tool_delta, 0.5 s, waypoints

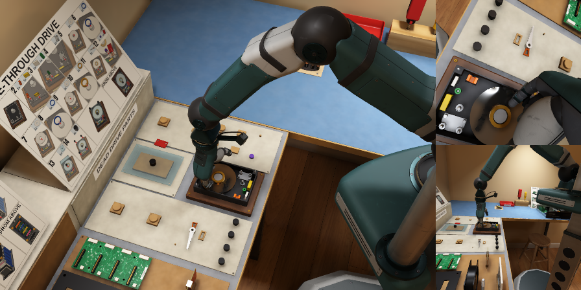R 3 1073 767, 38 80 47, -50 60 -62, 52, tips 15 1 124, 14 92 125, 6 43 74. Base. Camera 1145, 0 79 62, 100 0 0

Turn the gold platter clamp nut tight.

R496502498500421395499t500501500i500500500m500500500 B500500500
